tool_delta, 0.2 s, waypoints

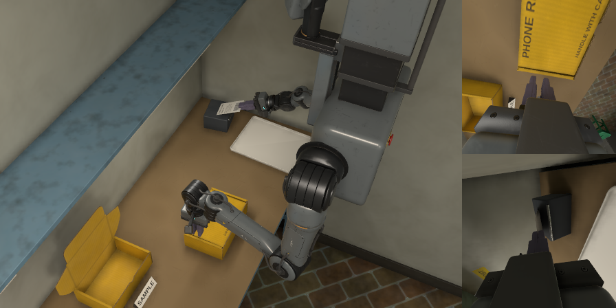R 73 1481 1619, -89 37 25, 36 93 -10, 0. L -91 1473 974, 0 100 0, 92 0 -40, 14. Base. Camera 1603, 1 74 67, 100 -2 0

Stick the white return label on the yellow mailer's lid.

R500491472500500500501 L500500500 B500500500
